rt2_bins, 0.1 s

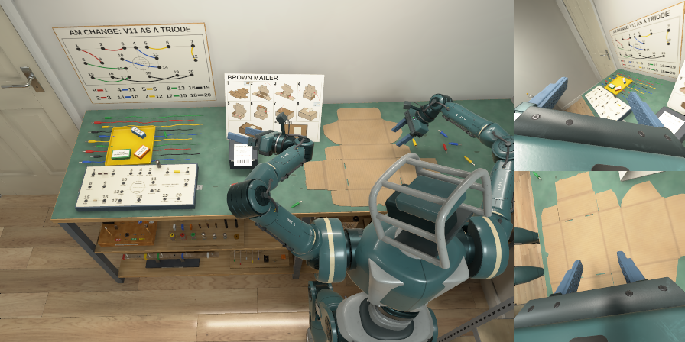R 592 -158 170, -1 50 -86, 100 0 -1, 63. L 406 452 438, 44 89 -12, 67 -42 -61, 110. Base. Camera -374 396 1360, 57 1 -82, -2 -100 -2

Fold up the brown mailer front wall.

0 128 128 128 128 128 128 108 136 117 134 144 126 109 0 128 128 128
